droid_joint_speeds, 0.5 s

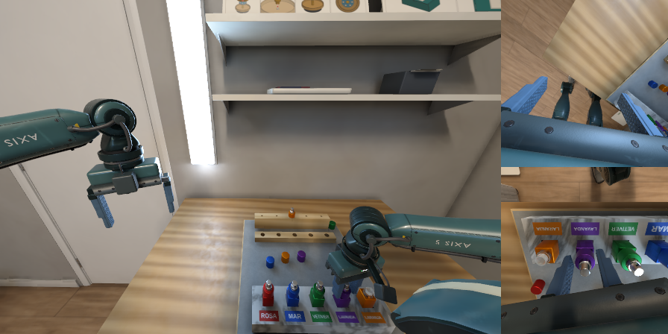R joints 67 99 -83 139 -100 77 53, 257 -364 98, 0 -1 -100, 21 98 -1, 36. L joints 110 19 -92 79 -72 98 -119, 492 62 305, 0 0 -100, 0 -100 0, 110. Torso joints 438. Base. Camera 114 -38 551, 84 -37 -40, -41 -91 0

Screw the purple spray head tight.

[0.02, 0.01, -0.02, 0.00, 0.01, -0.02, -2.18, 0.67, 0.00, 0.00, 0.00, 0.00, 0.00, 0.00, 0.00, 0.00, 0.000, 0.000, 0.000, 0.000]
